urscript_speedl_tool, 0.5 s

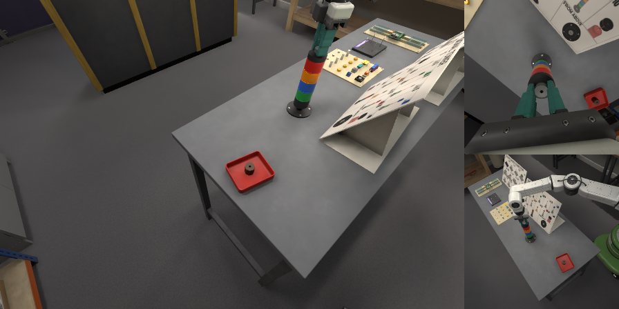R 260 308 612, 0 100 0, 15 0 -99, 25. Base. Head -36 54. Camera 546, 0 81 59, 100 0 0

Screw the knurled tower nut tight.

speedl(in_tool([0.000, -0.002, 0.000, 0.00, 0.00, 1.99]), a=5)
rq_move(203)
set_base([0.000, 0.000, 0.000])
set_head([0.00, 0.00])
